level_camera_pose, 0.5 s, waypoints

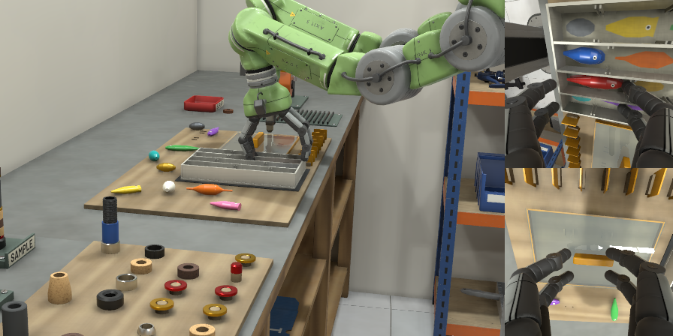R 34 394 1828, 0 100 -1, -10 -1 -99, 47, tips 18 -31 146, 18 31 147, -18 31 147, -18 -31 147. L 65 418 1622, 25 97 1, -95 24 20, 89, tips 18 52 147, 18 -52 147, -18 -52 147, -18 52 147. Base. Camera 1262, 1 26 96, 100 -3 0
R508599707500600499490499401047t500500500i500500500m500500500r500500500 L516604655525597501405524520089t500500500i500500500m500500500r500500500 B500500500

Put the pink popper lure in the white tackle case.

R508598707500600500490500400047t500501500 L516595656525597501405524520089t500501500
